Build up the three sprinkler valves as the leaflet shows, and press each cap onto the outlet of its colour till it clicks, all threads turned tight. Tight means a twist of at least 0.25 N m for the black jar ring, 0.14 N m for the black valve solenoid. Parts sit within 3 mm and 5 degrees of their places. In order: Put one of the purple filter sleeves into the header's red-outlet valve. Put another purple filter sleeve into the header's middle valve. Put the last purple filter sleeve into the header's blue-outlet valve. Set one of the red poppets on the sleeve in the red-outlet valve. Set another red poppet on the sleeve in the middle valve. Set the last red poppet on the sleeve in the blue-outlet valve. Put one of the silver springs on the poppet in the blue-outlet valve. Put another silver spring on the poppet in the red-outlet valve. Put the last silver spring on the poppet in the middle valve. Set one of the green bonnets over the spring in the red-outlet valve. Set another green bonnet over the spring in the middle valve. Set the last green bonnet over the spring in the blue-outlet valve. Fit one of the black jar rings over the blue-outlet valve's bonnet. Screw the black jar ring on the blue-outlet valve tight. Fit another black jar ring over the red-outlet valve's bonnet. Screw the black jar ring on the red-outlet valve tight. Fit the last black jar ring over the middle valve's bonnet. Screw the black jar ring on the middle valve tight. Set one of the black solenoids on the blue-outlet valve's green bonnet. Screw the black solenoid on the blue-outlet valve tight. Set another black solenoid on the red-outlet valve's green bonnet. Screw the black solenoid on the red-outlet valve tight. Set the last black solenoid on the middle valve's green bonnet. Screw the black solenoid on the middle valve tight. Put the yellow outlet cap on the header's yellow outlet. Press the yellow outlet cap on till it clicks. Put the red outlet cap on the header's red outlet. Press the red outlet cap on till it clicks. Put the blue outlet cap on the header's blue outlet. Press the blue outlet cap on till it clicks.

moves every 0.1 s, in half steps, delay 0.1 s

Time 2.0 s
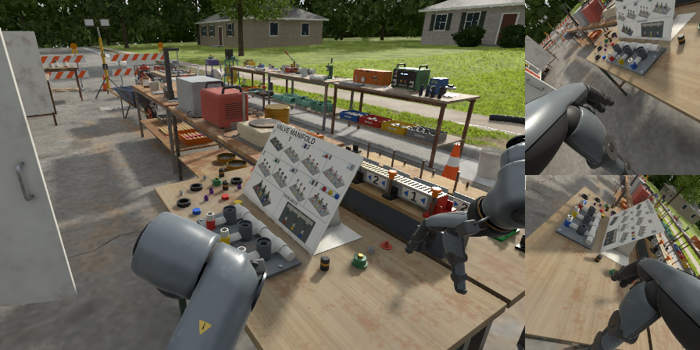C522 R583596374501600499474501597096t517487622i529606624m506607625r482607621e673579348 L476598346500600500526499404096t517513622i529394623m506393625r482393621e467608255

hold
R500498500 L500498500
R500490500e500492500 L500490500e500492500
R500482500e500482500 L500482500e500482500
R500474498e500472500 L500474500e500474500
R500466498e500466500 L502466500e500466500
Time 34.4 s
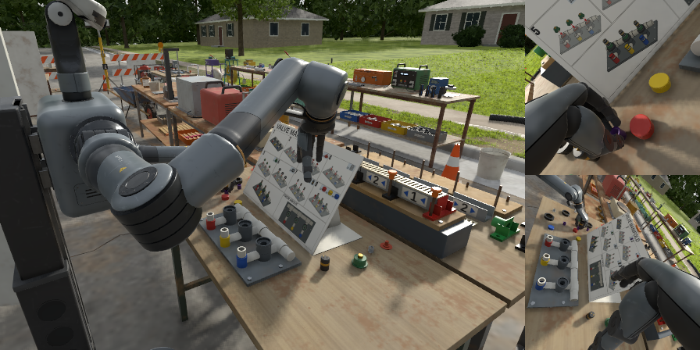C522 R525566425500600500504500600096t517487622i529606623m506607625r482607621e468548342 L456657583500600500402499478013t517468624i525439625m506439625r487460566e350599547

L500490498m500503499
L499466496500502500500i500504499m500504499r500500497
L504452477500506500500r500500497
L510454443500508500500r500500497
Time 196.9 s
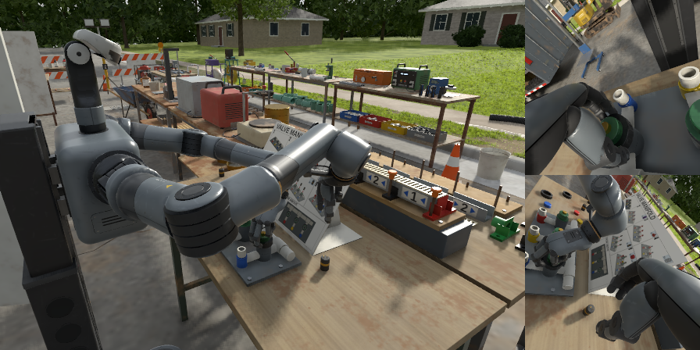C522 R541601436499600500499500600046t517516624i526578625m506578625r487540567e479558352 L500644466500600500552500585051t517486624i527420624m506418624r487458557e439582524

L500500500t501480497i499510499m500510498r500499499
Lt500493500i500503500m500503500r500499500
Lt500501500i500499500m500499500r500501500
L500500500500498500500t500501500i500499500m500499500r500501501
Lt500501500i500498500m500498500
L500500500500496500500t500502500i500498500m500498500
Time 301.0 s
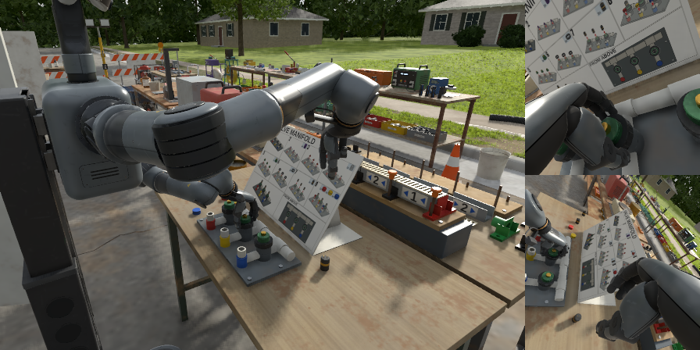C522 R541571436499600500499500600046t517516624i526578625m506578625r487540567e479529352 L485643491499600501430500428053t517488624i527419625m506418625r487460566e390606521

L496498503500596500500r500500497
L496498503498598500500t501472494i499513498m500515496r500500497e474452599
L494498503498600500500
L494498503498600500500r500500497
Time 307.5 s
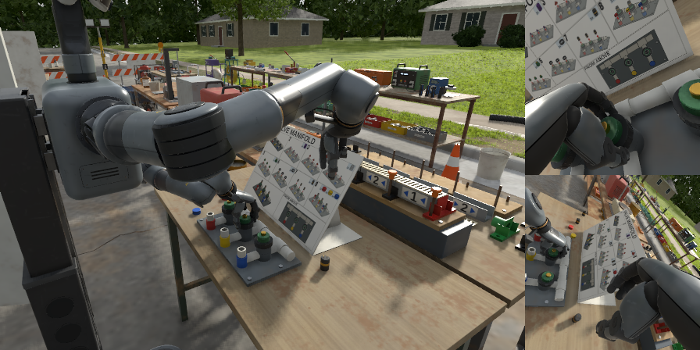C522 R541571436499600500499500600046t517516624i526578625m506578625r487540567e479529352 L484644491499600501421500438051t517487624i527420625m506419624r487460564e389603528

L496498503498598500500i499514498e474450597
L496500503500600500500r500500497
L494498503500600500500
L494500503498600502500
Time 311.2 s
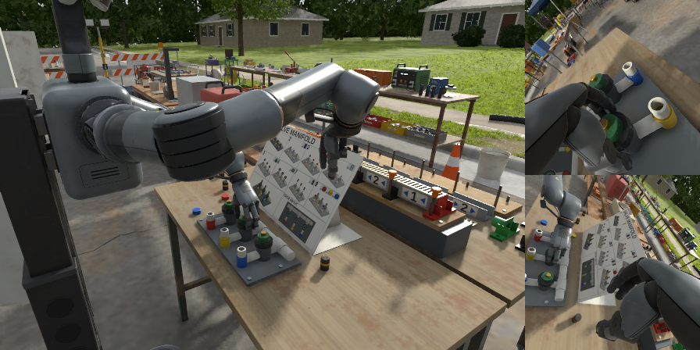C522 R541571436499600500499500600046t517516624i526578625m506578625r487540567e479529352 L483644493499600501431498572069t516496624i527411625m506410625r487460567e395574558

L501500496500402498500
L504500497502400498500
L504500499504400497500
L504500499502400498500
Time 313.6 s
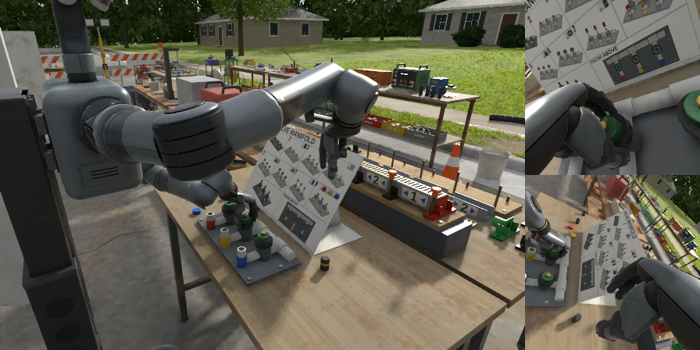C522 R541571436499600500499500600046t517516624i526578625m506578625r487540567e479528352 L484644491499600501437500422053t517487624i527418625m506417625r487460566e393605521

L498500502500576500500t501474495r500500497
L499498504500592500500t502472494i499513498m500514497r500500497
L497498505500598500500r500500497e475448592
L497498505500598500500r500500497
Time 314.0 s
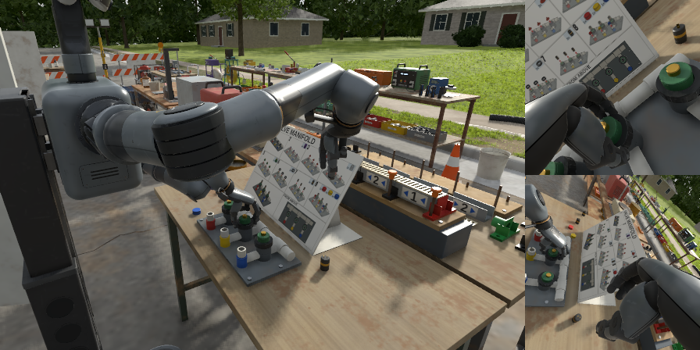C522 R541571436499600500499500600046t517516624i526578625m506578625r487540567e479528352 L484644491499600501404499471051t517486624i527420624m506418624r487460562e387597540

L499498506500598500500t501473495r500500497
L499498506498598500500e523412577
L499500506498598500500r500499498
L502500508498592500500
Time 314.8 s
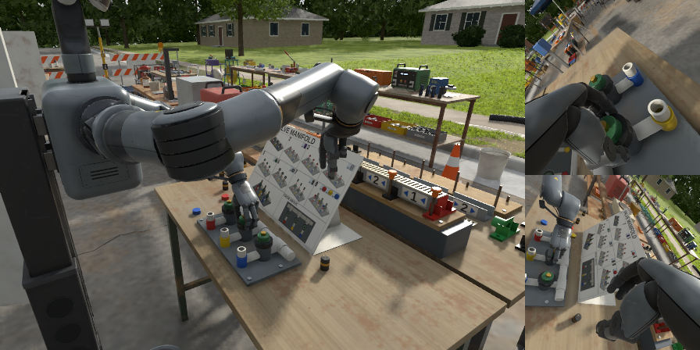C522 R541571435499600500499500600046t517516624i526578625m506578625r487540567e479529352 L483645492500600501453499588051t518486624i527420624m506418625r487458558e406563558

L505498505500532500500
L505498505
L505498505500502500500
hold
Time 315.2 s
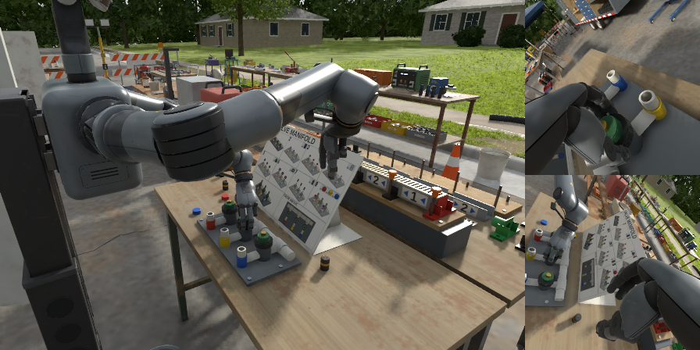C522 R541571436499600500499500600046t517516624i526578625m506578625r487540567e479529352 L483645493500600500471500596051t518486624i527419624m506418625r487458557e408562557

hold
L505500505500530500500
L505500507500560500500
L505498505500570500500
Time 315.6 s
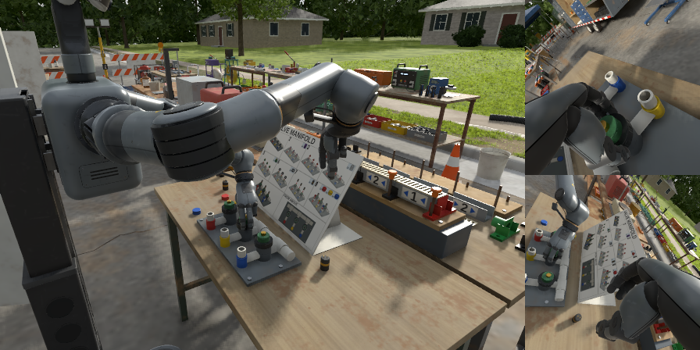C522 R541571436499600500499500600046t517516624i526578625m506578625r487540567e479529352 L483645493500600500486500599051t518485624i527419624m506418625r487458557e412564554

L507498505500566500500t499474494i499515498r500499499
L505498505500542500500
hold
hold
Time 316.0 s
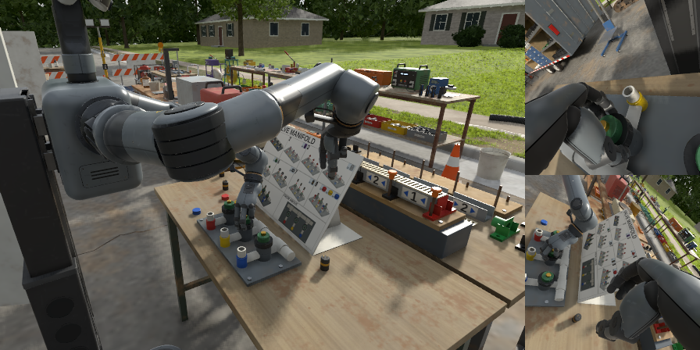C522 R541571435499600500499500600046t517516624i526578625m506578625r487540567e479529352 L484645493500600500524500597051t518485624i527419624m506418625r486457556e418565549

L505500503502530500500
L505500503502554502500
L505498503500540502500e533492469
hold
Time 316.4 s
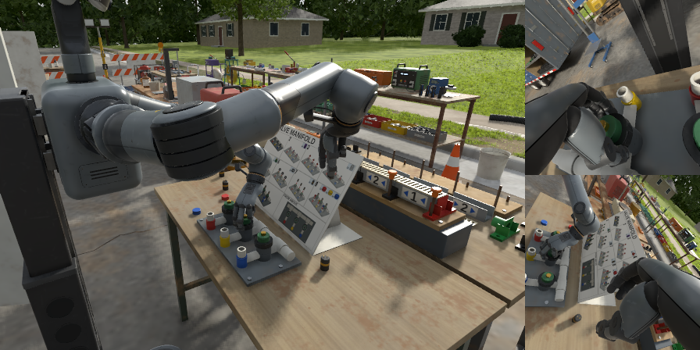C522 R541571436499600500499500600046t517516624i526578625m506578625r487540567e479529352 L484645493499600500545500589051t518485624i527419624m506417625r486457556e423564543

hold
hold
L504500501502530500500
L505500503500554500500t497475494i499515498m500516496
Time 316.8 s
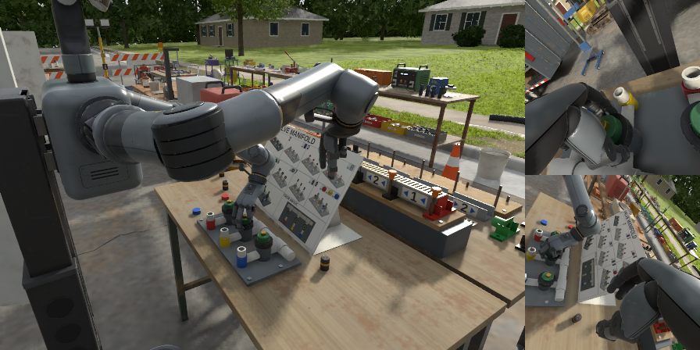C522 R541571436499600500499500600046t517516624i526578625m506578625r487540567e479529352 L484645493500600500550500587050t518485624i527419624m506417625r486457556e425564541

L505500503500540502500
hold
L501498504502508500500t493476495i499516498m500515497
hold
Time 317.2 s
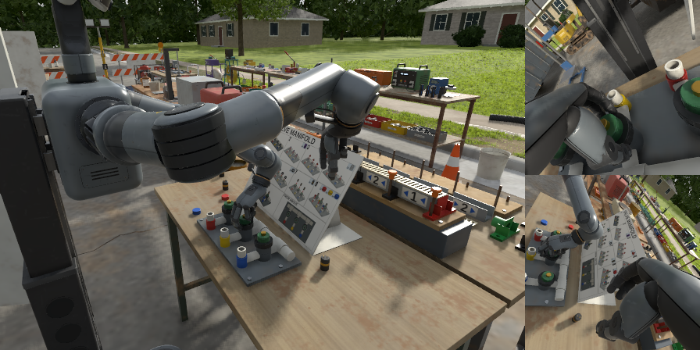C522 R541571435499600500499500600046t517516624i526578625m506578625r487540567e479529352 L484645493499600500567500574050t522485623i527418624m506418625r486457556e428564537

R501502504500502500500t500503500i500497500m500497500 Lt495482497i500512499m500512498
R503520507500512500500t500504500i500498500m500498500 L501500504500504500500t498494499i500504500m500504499
R505542515500522500500t500502500i500498500m500498500 Lt500501500i500499500m500499500
R506570523500530500500 Lt500501500i500499500m500499500
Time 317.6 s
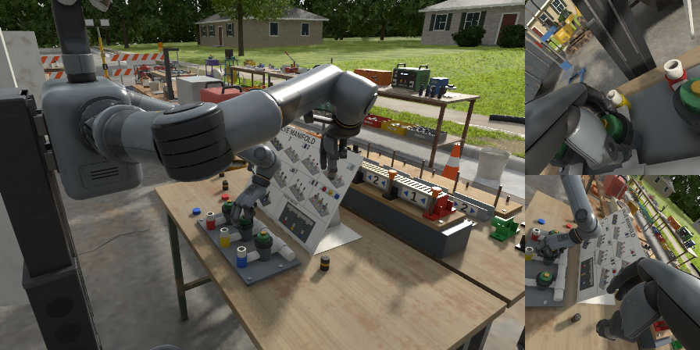C522 R542574437499600500505500600041t517518624i526576625m506576625r487540567e479529352 L484645493499600500567500574052t522485623i527417625m506417625r486457556e428564537

R510596529500538500500 L500500502502502500500t499502500i500498500m500499500
R512612530500542500500 Lt499502500i500498500m500499500
R510620531500544498500 Lt499507500i500495500m500495500r500501502
R508624531500546498500 L500500502500500500500t497510500i501493500m500492500r500501505
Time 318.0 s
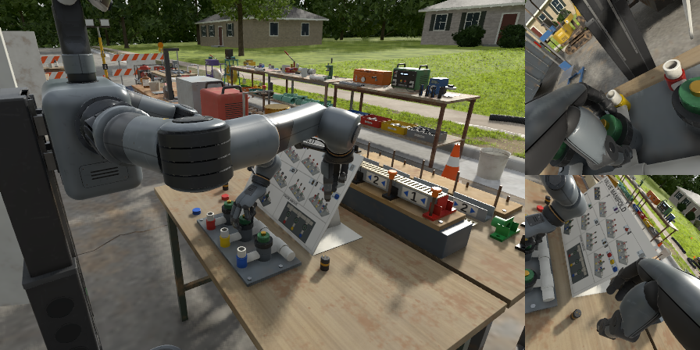C522 R544596442498600500534501594041t517518624i526575625m506575625r487540567e481537353 L484645493500600501568500574057t522487624i527415625m506414625r486457556e428564537

R508624531500548498500 L500500500500496500500t497508500i500495500m500492500r500501505
R506620531502548498500 L500496500500478500500t497504500i500499500m500498500r500501505
R506614529502546498500 L498494500500456500500t498501500i500502500m500503500r500501505e476498535
R505598526500544498500 L496490501498440500500t498500500r500501504
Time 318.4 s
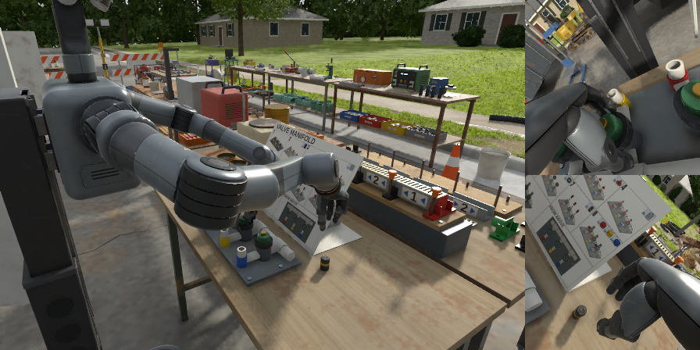C522 R546622449498600500565501576041t517518624i526575625m506575625r487540567e483557358 L485644494500600501558499581071t518496624i528409625m506407625r487459562e425564541

R504584520500542498500 L496484499498430500500i500501500r500501503
R505564513499536496500 L496478499500426500500e444486560
R501548506500528498500 L496474499500426500500r500500501e445478555
R500526502500516498500 L498466498498432498500e450474548
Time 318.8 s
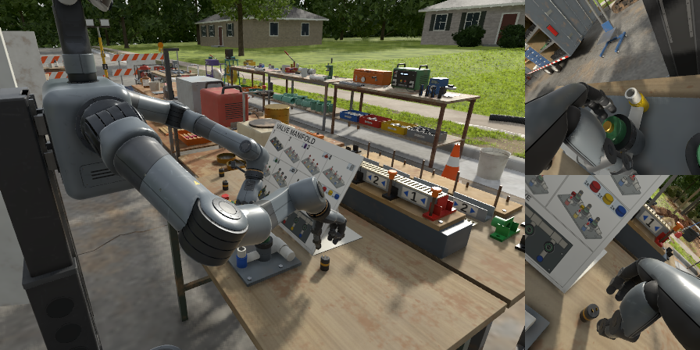C522 R547639453499600500584501555041t517518624i526575625m506575625r487540567e481573364 L484641493499600501509499600069t517496624i527411625m506410625r487460566e414561554

R500510500 L496462501498444498500
L488460514500462500500
L478460533500476500500
L466466555500482500500
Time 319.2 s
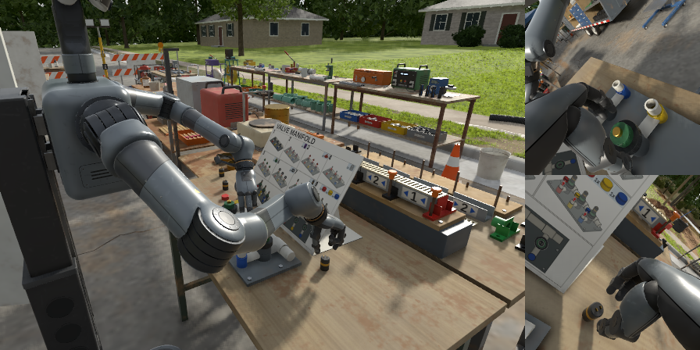C522 R547641453499600500586501551041t517518624i526575625m506575625r487540567e480575365 L482632495500600500472500596069t517496624i527411625m506410625r487460566e404555562

L453474576500480500500
L449476585500478500500e415464535
L447476585498476502500e415462526
L449478585498474502500e412458521
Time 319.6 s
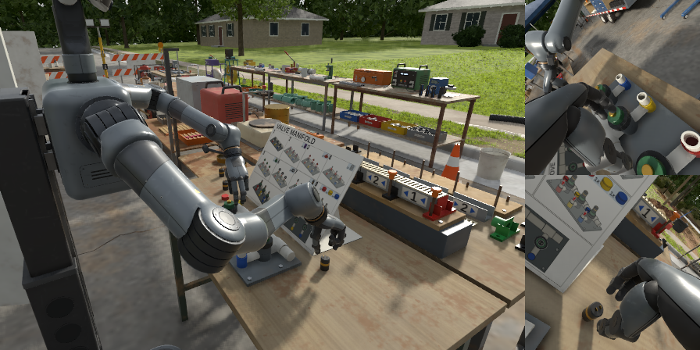C522 R547641453499600500586501551041t517518624i526575625m506575625r487540567e480575365 L472626512501600500456500590069t517496624i527411625m506410625r487460566e385547570

L449478585500474500500
L449478585500474500500
L449476585500472502500
L449476585500472502500
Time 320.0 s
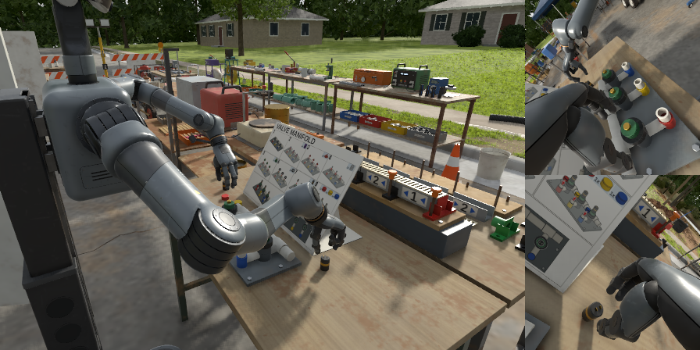C522 R547641453499600500586500551041t517518624i526575625m506575625r487540567e480575364 L461620531501600500439501579069t517496624i527411625m506410625r487460566e366538571

L451476585500474502500
L451478585500474502500
L451478583500474500500e443454480
L452480578500478500500
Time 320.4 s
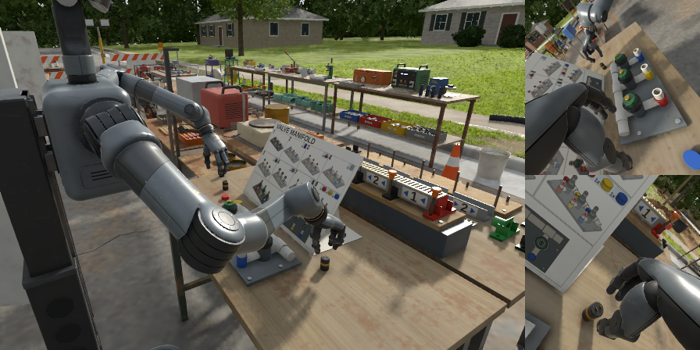C522 R547641453499600500586500551041t517518624i526575625m506575625r487540567e480575365 L449615550500600500423500564069t517496624i527411625m506410625r487460566e351528567

L459482573502480502500
L467494559500482502500
L476504543500486500500
L486506523500492500500
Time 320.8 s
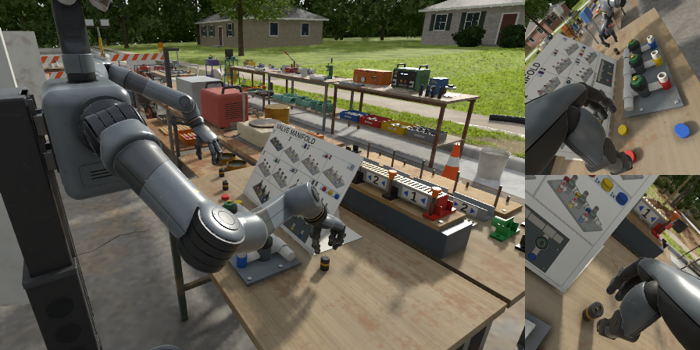C522 R547641453499600500586500551041t517518624i526575625m506575625r487540567e480575365 L441613565500600500415500552069t517496624i527411625m506410625r487460566e344523564

hold
hold
hold
hold
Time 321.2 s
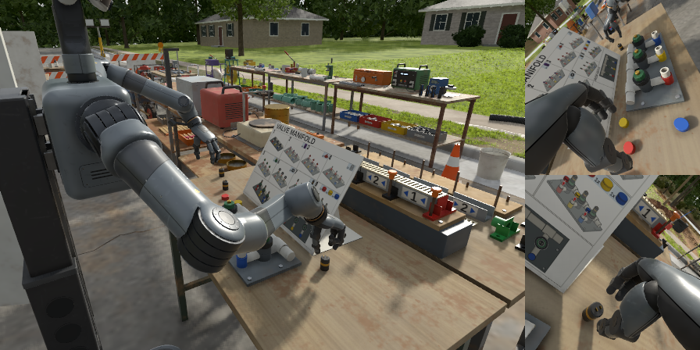C522 R547641453499600500586500551041t517518624i526575625m506575625r487540567e480575365 L440613567500600500413500550069t517496624i527411625m506410625r487460566e344523564

R503518506
R504536511
R502546512
R501546506500500500500
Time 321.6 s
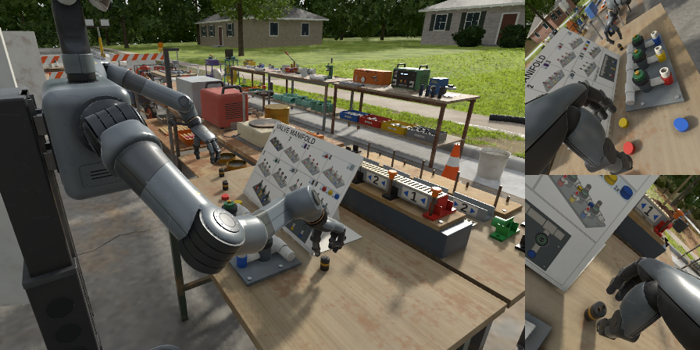C522 R547646455499600500586501551041t517518624i526575625m506575625r487540567e480579368 L440613567500600500414500550069t517496624i527411625m506410625r487460566e344523564

R498540500 L500500500
R498530500
R500518498
hold
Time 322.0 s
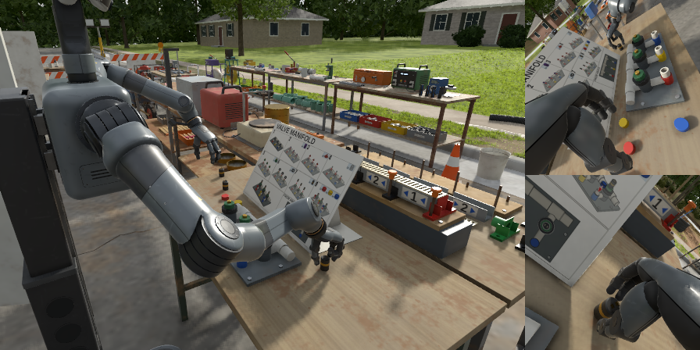C522 R547654455499600500586501551041t517518624i526575625m506575625r487540567e478582370 L440613567500600500414500550069t517496624i527411625m506410625r487460566e344523564

R500500500
hold
Rt500503500i500497500m500497500
Rt500505500i500495500m500495500
Rt500505500i500495500m500495500
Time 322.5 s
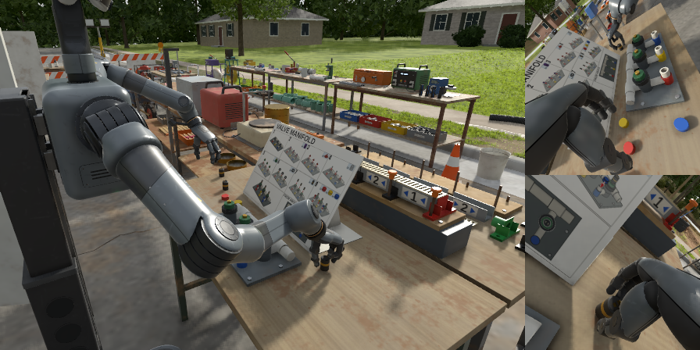C522 R547655455499600500586501551036t517520624i526573625m506573625r487540567e478582370 L440613567500600500414500550069t517496624i527411625m506410625r487460566e344523564

Rt500505500i500495500m500495500
Rt500505500i500495500m500495500
Rt500505500i500495500m500495500
Rt500505500i499495500m500495500
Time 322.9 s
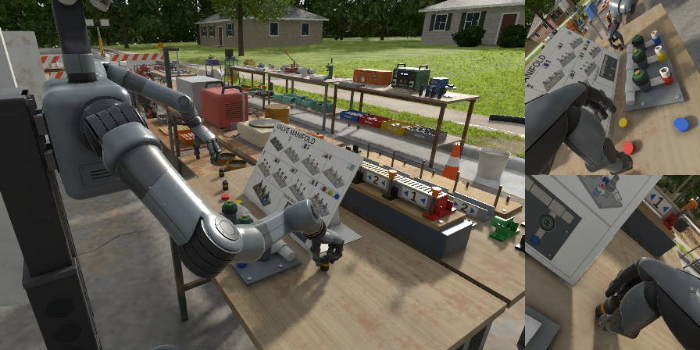C522 R547655455499600500586501551024t517526624i525567625m506567625r487540567e478582370 L440613567500600500414500550069t517496624i527411625m506410625r487460566e344523564

Rt500505500i499495500m500495500
Rt500506498i500497499m500497499
Rt501519494i499492497m500493496r500500498
Rt503530488i499487495m500487493r500500497
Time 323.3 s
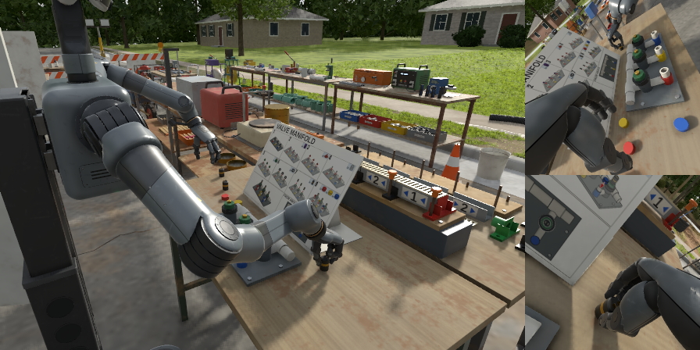C522 R547654455499600500586501551021t517528624i525565625m506565625r487540566e478582370 L440613567500600500414500550069t517496624i527411625m506410625r487460566e344523564

Rt504532487i499485495m500485493
R500496500500498500500i499484495r500500497
R498478500500488500500r500500497
R494456501500476500500
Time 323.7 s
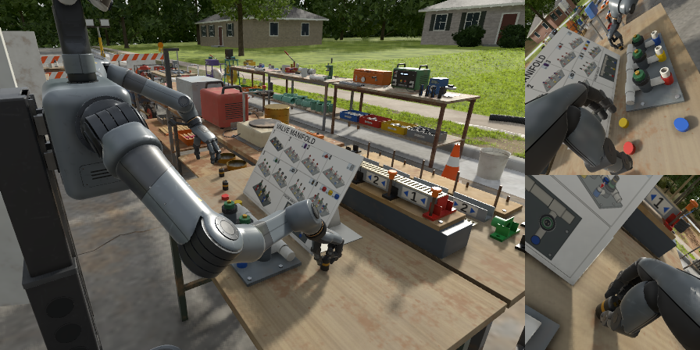C522 R547653455499600500584501554018t517530623i525565625m506565624r487540562e479580369 L440613567500600500414500550069t517496624i527411625m506410625r487460566e344523564

R474444505500452500500m500484493r500500497
R451442511500430502500
R437446512500422502500
R431448513500420502500i499484494r500501498
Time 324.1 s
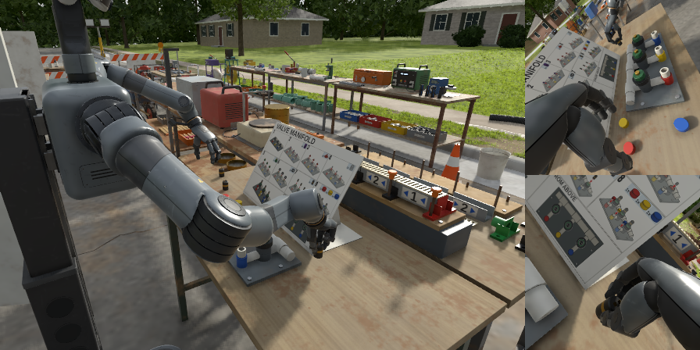C522 R538641457499600500551501586018t517530623i525565625m506565624r487540559e484564362 L440613567500600500414500550069t517496624i527411625m506410625r487460566e344523564

R431454513500420502500
R436456514500420502500
R436456514500418502500r500501498
R435458512500418502500
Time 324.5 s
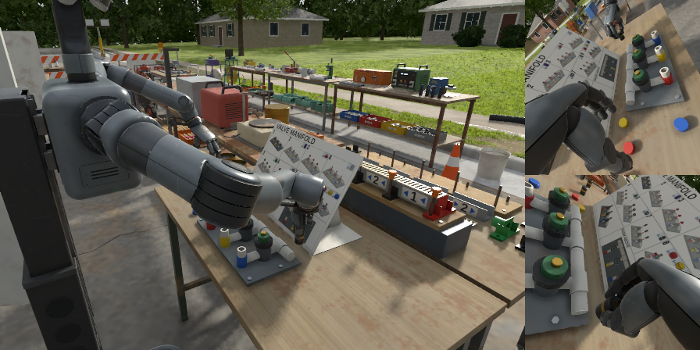C522 R524631460500600500492500600018t517530623i525564624m506565624r487542558e489552363 L440613567500600500414500550069t517496624i527411625m506410625r487460566e344523564

R437460512500420502500
R439460514500420502500
R441466513500418502500
R445474512498418502500
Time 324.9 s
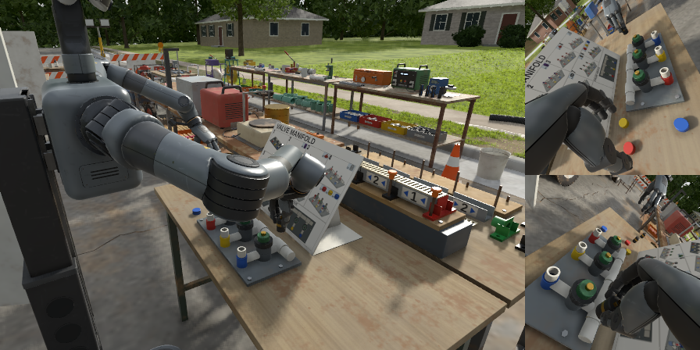C522 R512624462500600500443500582018t517530623i525564624m506565624r487542556e491552366 L440613567500600500414500550069t517496624i527411625m506410625r487460566e344523564

R447486512498420502500
R451498509498420502500
R467514506500424502500e522520561
R484526503500432500500
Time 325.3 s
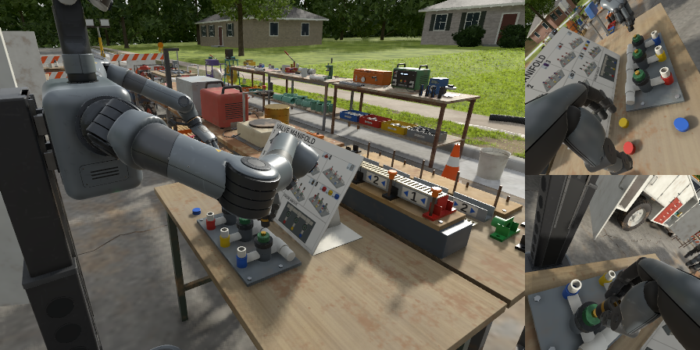C522 R500623464499600500404499528018t517530623i525564624m506565624r487542556e497558380 L440613567500600500414500550069t517496624i527411625m506410625r487460566e344523564

R494520503498460500500
R498508502498488500500
hold
R499498496500500500500
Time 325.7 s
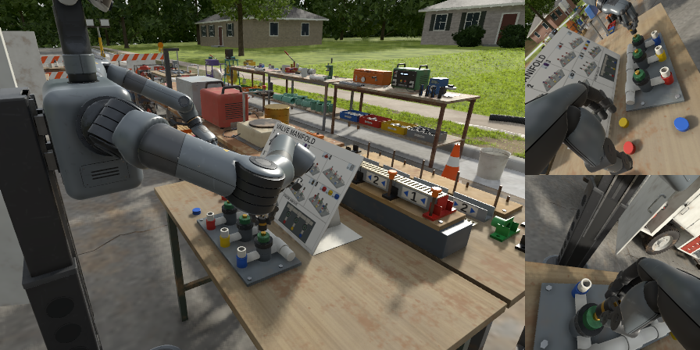C522 R500625465499600500400499510018t517530623i525564624m506565624r487542556e498560385 L440613567500600500414500550069t517496624i527411625m506410625r487460566e344523564

hold
R500500500
R506504499
R509508496
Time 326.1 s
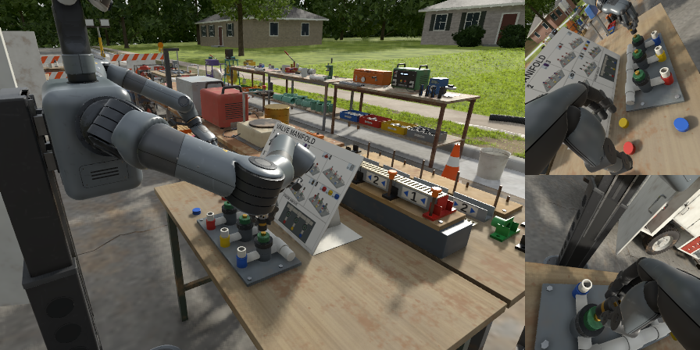C522 R500626464499600500400499510018t517530623i525564624m506565624r487542556e498560385 L440613567500600500414500550069t517496624i527411625m506410625r487460566e344523564

R506508497502502500500
R502508500
R500508500
R500508500
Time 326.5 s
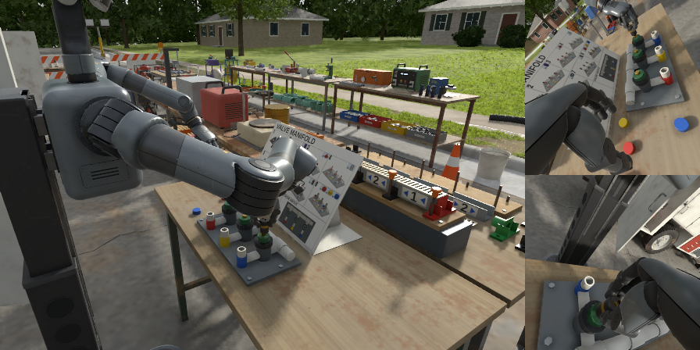C522 R501628464499600501401499511018t517530623i525564624m506565624r487542556e498560385 L440613567500600500414500550069t517496624i527411625m506410625r487460566e344523564

hold
R500502500
hold
hold
R500500500500522500500
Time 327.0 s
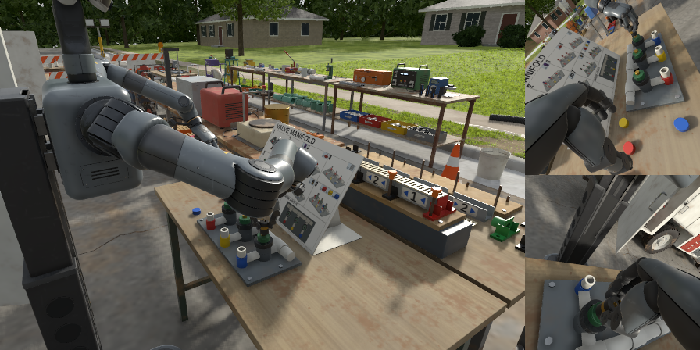C522 R501628464499600501401499511018t517530623i525564624m506565624r487542556e497561385 L440613567500600500414500550069t517496624i527411625m506410625r487460566e344523564

R500500498500550500500
R497500496500576500500
R495500497500596500500e471472422
R496502499500606500500
